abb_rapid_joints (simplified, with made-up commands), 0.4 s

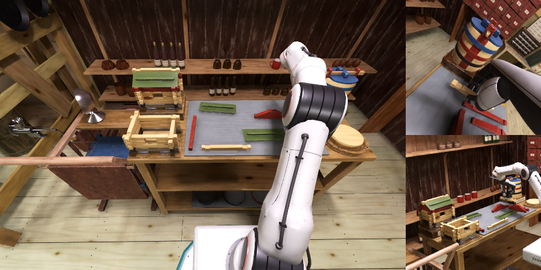R joints 18 40 63 -61 81 60, 718 -344 93, 1 0 -100, 1 -100 0, 13, tips 21 50 176, 34 84 178, 8 84 178, -14 60 80, -31 59 72. Torso joints 369. Base. Camera 21 154 634, 67 0 -74, -1 -100 0
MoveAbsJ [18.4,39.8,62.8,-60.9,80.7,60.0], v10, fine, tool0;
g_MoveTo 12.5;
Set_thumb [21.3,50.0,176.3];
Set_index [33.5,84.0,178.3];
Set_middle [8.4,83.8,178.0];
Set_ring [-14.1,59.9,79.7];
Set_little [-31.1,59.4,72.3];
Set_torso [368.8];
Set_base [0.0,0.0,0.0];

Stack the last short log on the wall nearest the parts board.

MoveAbsJ [10.9,30.6,74.4,-63.0,84.3,66.0], v300, fine, tool0;
g_MoveTo 0.5;
Set_thumb [23.3,68.5,170.4];
Set_index [31.8,74.6,175.2];
Set_middle [8.0,74.7,174.1];
Set_ring [-14.3,60.3,79.3];
Set_little [-30.1,58.5,72.9];
Set_base [-0.1,0.2,0.0];
